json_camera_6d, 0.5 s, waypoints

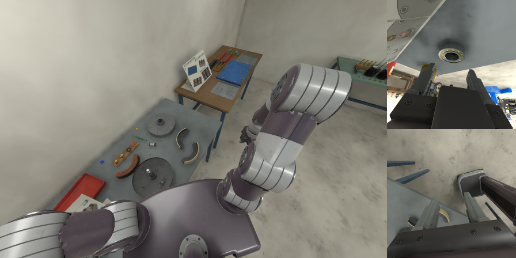R 270 92 678, 0 59 81, 17 80 -58, 54. L -422 684 563, 9 94 32, 99 -14 11, 72. Base. Camera 913, 0 -59 -81
{"right": {"position": [0.270, 0.092, 0.678], "rotation": [0.985, -0.140, 0.098, 0.171, 0.795, -0.581], "gripper": 0.054}, "left": {"position": [-0.422, 0.684, 0.563], "rotation": [-0.144, -0.308, 0.940, 0.985, -0.135, 0.106], "gripper": 0.072}, "base": [0.000, 0.000, 0.000]}

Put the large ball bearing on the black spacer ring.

{"right": {"position": [0.269, 0.092, 0.678], "rotation": [0.985, -0.140, 0.098, 0.171, 0.795, -0.582], "gripper": 0.054}, "left": {"position": [-0.424, 0.685, 0.563], "rotation": [-0.144, -0.308, 0.940, 0.985, -0.135, 0.107], "gripper": 0.072}, "base": [0.000, 0.000, 0.000]}
